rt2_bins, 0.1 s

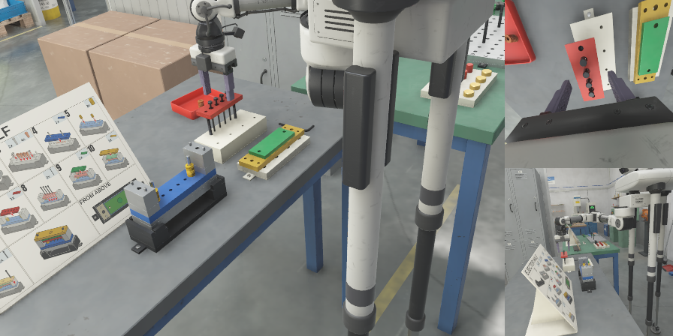R 677 -144 143, 0 0 -100, -100 0 0, 68. Base. Camera -157 702 698, 55 -62 -56, -79 -61 -10

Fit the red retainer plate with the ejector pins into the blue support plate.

0 128 128 123 128 128 128 98 128 128 128
